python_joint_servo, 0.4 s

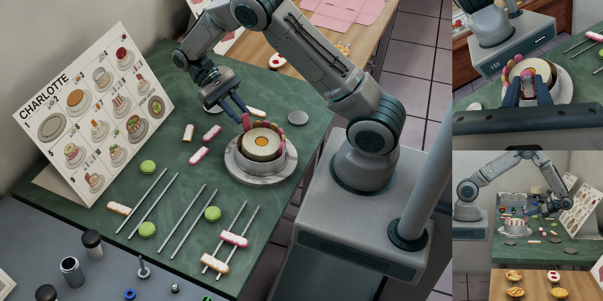R joints 2 47 -12 98 15 103 13, 395 -22 121, -85 35 -39, 45 87 -21, 23. Torso joints 539. Base. Camera 40 898 1065, 27 -62 -74, -92 -39 -1
arm.servo_j([0.032, 0.823, -0.214, 1.717, 0.258, 1.797, 0.219])
arm.gripper.move(0.023)
torso.move(0.539)
base.move(0.000, 0.000, 0.000)

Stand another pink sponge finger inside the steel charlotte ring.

arm.servo_j([0.047, 0.883, -0.209, 1.708, 0.276, 1.749, 0.206])
arm.gripper.move(0.022)
